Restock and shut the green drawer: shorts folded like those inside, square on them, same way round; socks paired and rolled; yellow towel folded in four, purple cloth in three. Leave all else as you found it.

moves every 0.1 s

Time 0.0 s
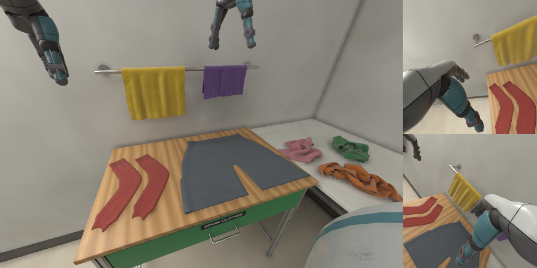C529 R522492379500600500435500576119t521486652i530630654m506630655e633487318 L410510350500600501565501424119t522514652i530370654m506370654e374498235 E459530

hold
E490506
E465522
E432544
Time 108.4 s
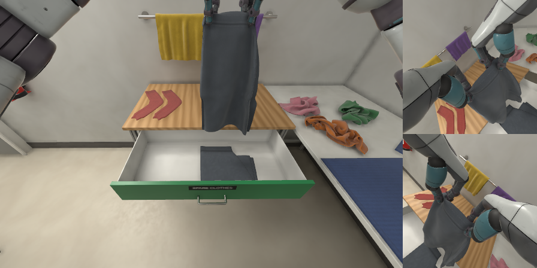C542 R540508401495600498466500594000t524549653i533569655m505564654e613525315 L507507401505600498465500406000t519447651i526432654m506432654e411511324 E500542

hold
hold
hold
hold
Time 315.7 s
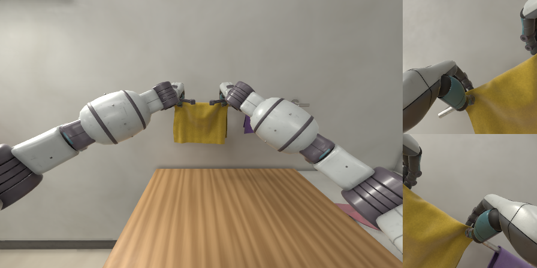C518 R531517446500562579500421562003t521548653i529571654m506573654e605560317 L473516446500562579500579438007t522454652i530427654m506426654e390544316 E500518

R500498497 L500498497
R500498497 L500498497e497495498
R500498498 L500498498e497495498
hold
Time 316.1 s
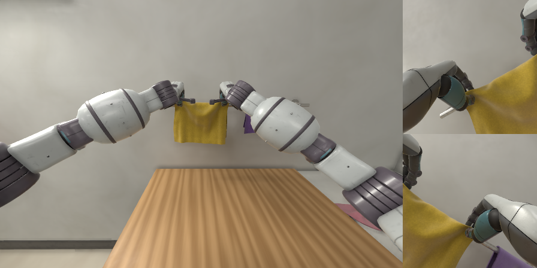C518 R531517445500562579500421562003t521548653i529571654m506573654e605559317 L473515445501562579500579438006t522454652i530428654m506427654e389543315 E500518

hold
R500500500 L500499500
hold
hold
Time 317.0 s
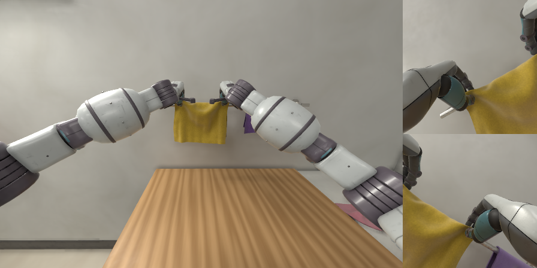C518 R531516444500562579500421562003t521548653i529571654m506573654e605559317 L473515445500562579500579438006t522454652i530428654m506427654e389543315 E500518

hold
hold
hold
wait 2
R500498497499500500500 L500498498
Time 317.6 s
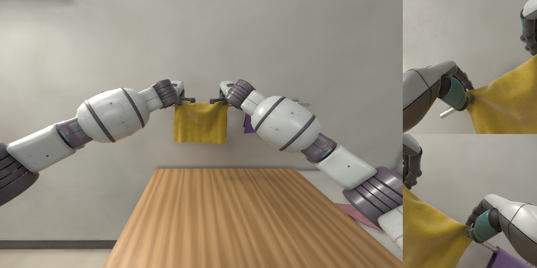C518 R531516444500562579500421562003t521548653i529571654m506573654e605559317 L473515445500562579500579438006t522453652i530428654m506427654e389543315 E500518

R500496495t501508497i500493498m500498499 L500496495499500500500t500494499i499504499m500502499
R500493494499500500500t501511496i500491497m500497498 L500494494498500500500t500491498i499506498m500503499
R500493494498500500500m500497499 L500493493498500500500
R500492493 L500493493498500500500t501491497i500507498m500503499
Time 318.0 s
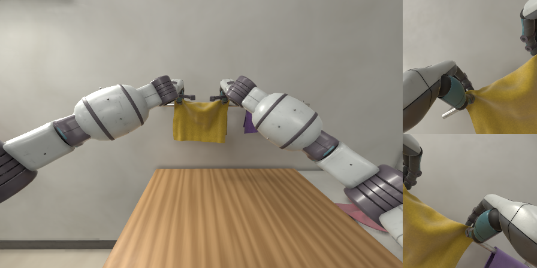C518 R531514442500563577500423563001t521549652i530570654m506571653e606558317 L473513442501563578500578437003t522452652i529428654m506428653e388541315 E500518

R500492492498500500500e503491499 L499493493
R500491492497500500500e503489499 L500492492498500500500
R500490491497500500500 L500490491497500500500t501491497
R500491491497500500500 L500489490496500500500
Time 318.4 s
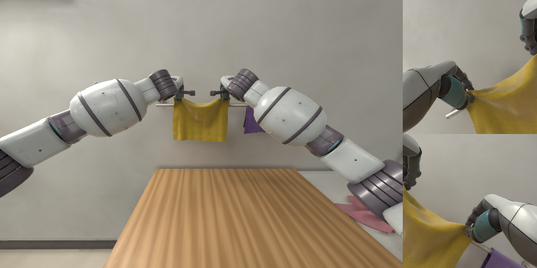C518 R531511439500566575500425566001t521549652i530570654m506570653e607554317 L473510439500566576500576434002t522451652i530428654m505429653e387539314 E500518

R500489490497500500500 L500488490496500500500
R500488489497500500500 L500488489497500500500i500508497m501502499
R500488489496500500500 L500488489497500500500
R500487488496500500500 L500487488497500500500
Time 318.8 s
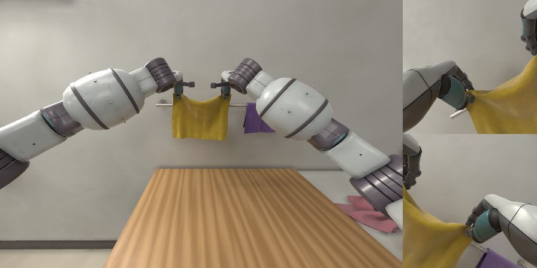C518 R531507434500569572500428569001t521549652i530570654m506570653e607551317 L473505434500569572500572431002t522452652i530429654m506429653e387535314 E500518

R500485487497500500500 L500486487496500500500
R500486486497501500500 L500486486496500500500e498486497
R500485486497501500500e500491500 L500485485497500500500e498485497
R500484485496500500500e502485499 L501484485497500500500
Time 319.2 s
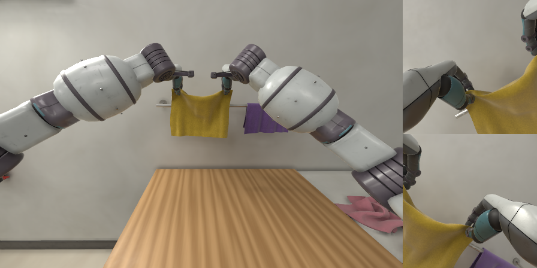C518 R531501428500572569501431572001t521549652i530570654m506570653e607546317 L473499428501572569500569428002t522452652i530429654m506429653e386530312 E500518

R500486485496500500500 L500486486497500500500
R500489490 L500488491498500500500
L500497496
R500501501
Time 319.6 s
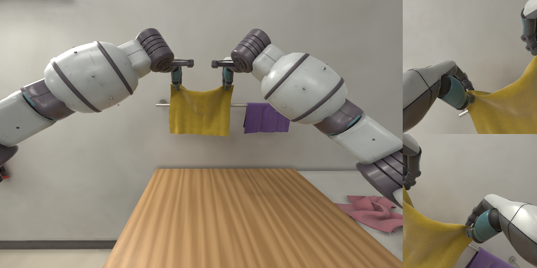C518 R530496424500574567500433574001t521549652i530570654m506570653e608542317 L473495424500574567500567426002t522452652i530429654m506429653e386526312 E500518

hold
L500500501
Rt502511496
R500499499
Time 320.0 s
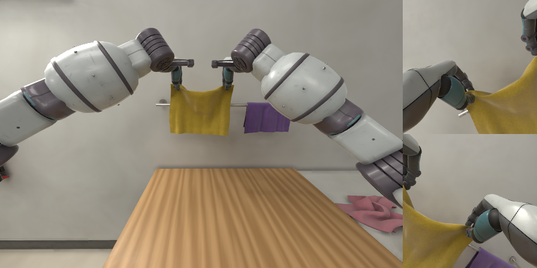C518 R531496424500574567501433574001t521549652i530570654m506570653e608542316 L473495424500574567500567426002t522452652i530429654m506429653e386526312 E500518

R500499500
hold
R500500500
hold
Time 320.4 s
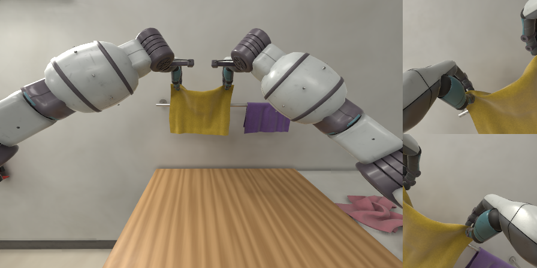C518 R531496424500574567500433574000t521549652i530570654m506570653e608542316 L473495424500574567500567426002t522452652i530429654m506429653e386526312 E500518

hold
hold
hold
hold
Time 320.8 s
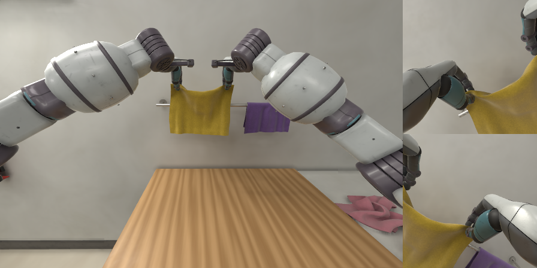C518 R531496424500574567501433574000t521549652i530570654m506570653e608542316 L473495424500574567500567426002t522452652i530429654m506429653e386526312 E500518

hold
hold
hold
hold
